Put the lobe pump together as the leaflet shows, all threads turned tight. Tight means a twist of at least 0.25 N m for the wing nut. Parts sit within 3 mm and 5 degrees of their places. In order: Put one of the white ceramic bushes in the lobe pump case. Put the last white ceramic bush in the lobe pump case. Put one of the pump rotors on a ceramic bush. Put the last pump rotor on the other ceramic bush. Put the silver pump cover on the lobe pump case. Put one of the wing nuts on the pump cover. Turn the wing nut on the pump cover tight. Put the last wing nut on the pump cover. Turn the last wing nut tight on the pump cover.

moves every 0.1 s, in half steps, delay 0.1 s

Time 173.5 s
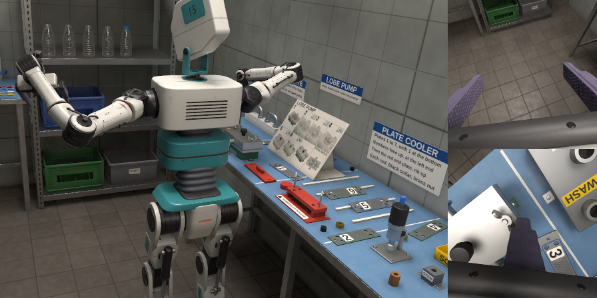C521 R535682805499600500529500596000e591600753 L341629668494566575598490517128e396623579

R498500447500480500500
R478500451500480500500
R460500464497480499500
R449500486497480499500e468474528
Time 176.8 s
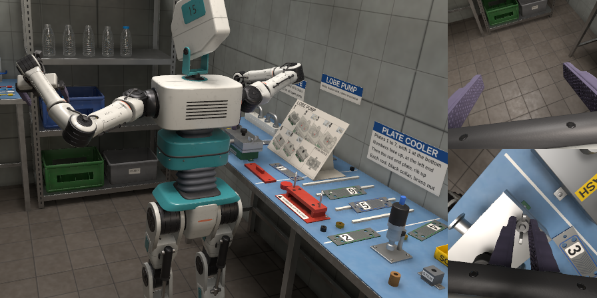C521 R530684800500600500560500580020e587598756 L341629668494566575598490517128e396623579

R500500500500588500500e498500501
R499500498500588500500
R499500498500586500500
R499500498500578500500
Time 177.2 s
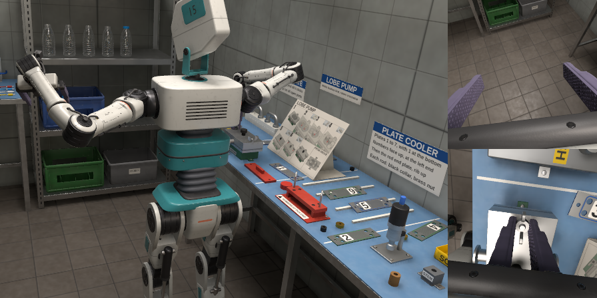C521 R530684800500600500594500534020e587597756 L341629668494566575598490517128e396623579

R500500500500564500500
R500500500500548500500
R498500501500538500500
R500500500500530500500
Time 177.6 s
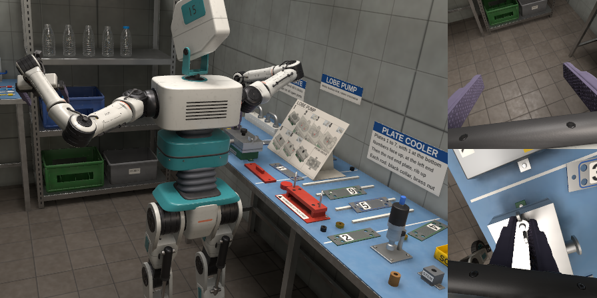C521 R530685800500600500599500488019e586595756 L341629668494566575598490517128e396623579

R500500500500522500500
R500500500500514500500
hold
hold
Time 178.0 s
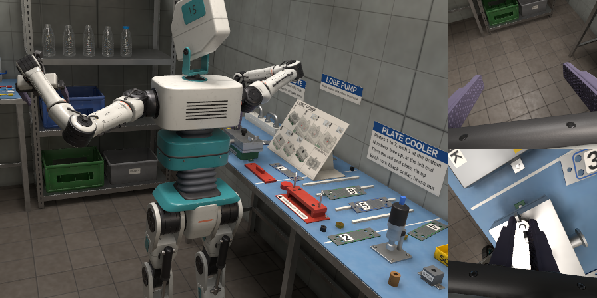C521 R530685800500600500598500479019e586595756 L341629668494566575598490517128e396623579

R500500500500518500500e503508501
R500500500500528500500
R500500500500522500500
hold
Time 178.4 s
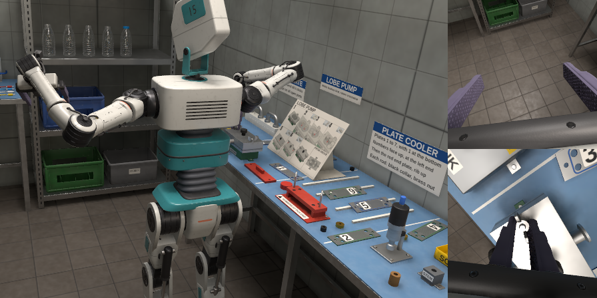C521 R530685800500600500595500469020e587596756 L341629668494566575598490517128e396623579

hold
R500500500500506500525
hold
hold
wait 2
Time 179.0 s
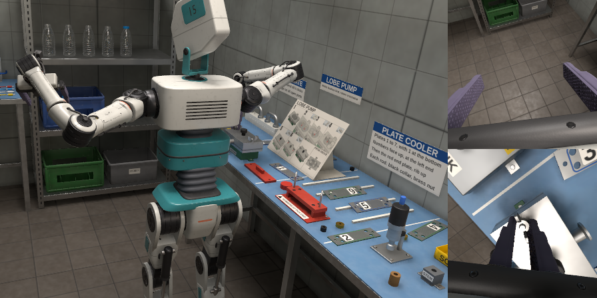C521 R530685800500600500595500467036e587596756 L341629668494566575598490517128e396623579

hold
R500492500
R499460496502500499500
R498426490506500500500
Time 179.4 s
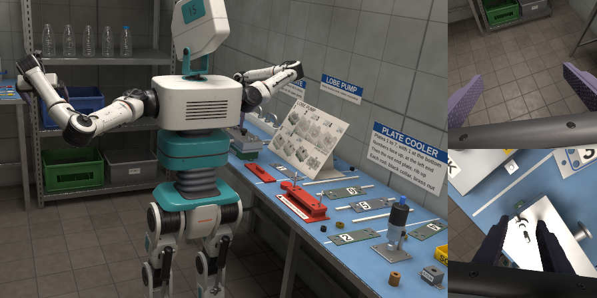C521 R530683800500600500594500466045e587595755 L341629668494566575598490517128e396623579

R500412474515500500500
R503418458520500501535
R504426451524500501500
R503432449526500500500
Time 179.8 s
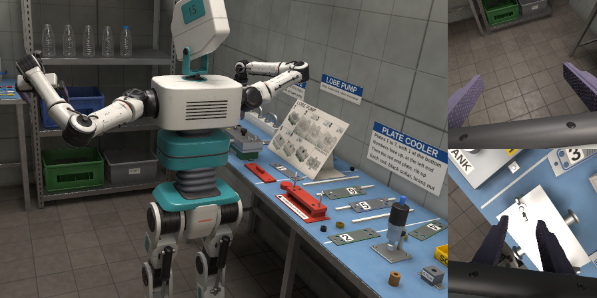C521 R530665793499599512594505466046e597598745 L341629668494566575598490517128e396623579

R501440454523500499500
R501448459522500500500
R503454464517500500500
R503462471513500499500
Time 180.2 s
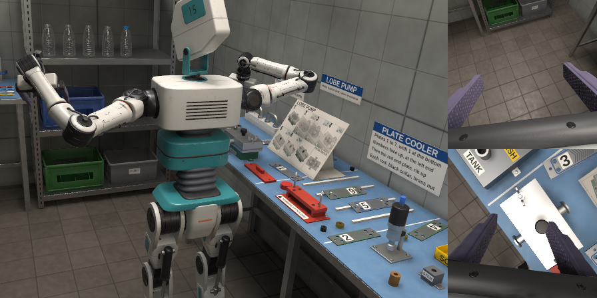C521 R531652784498595531594512468080e602605740 L341629668494566575598490517128e396623579

R501480482506500500500
hold
hold
hold
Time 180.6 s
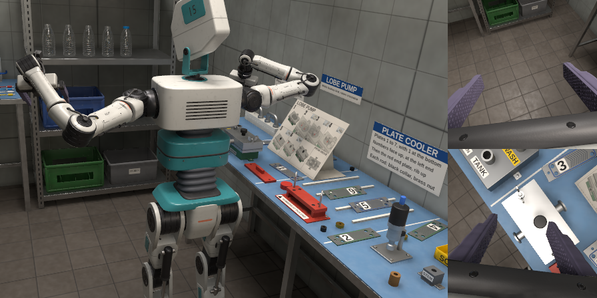C521 R531648781498594535594513469080e602606739 L341629668494566575598490517128e396623579

hold
hold
hold
hold
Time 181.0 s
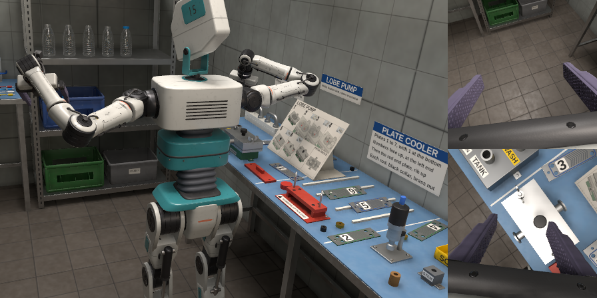C521 R531648781498594535594513469080e602606739 L341629668494566575598490517128e396623579

hold
hold
hold
hold
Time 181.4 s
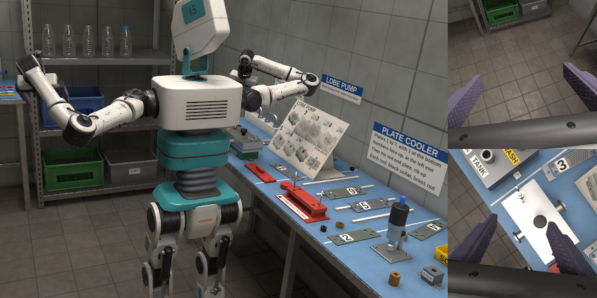C521 R531648781498594535594513469080e602606739 L341629668494566575598490517128e396623579

done
